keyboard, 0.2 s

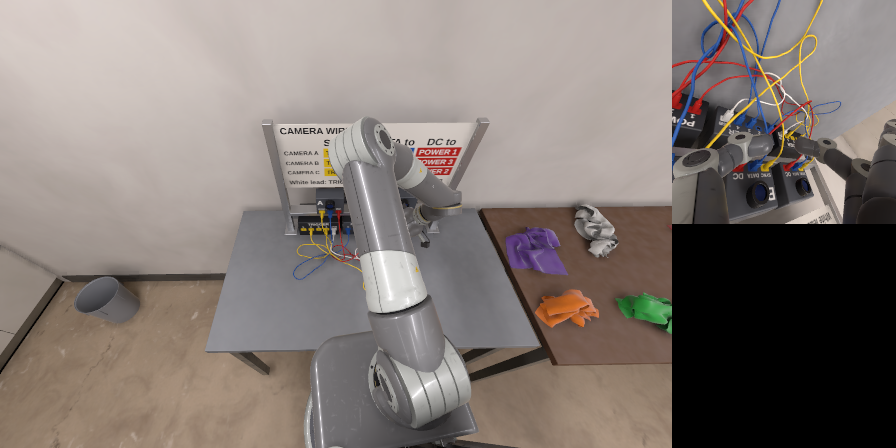R 182 784 558, -51 85 17, -71 -30 -64, 26, tips 0 -26 158, 30 125 157, 0 23 161, -30 125 157. Base. Camera 984, 0 79 62, 100 0 0

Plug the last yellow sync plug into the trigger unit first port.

> d2 f5 s18 i1 q14 l1
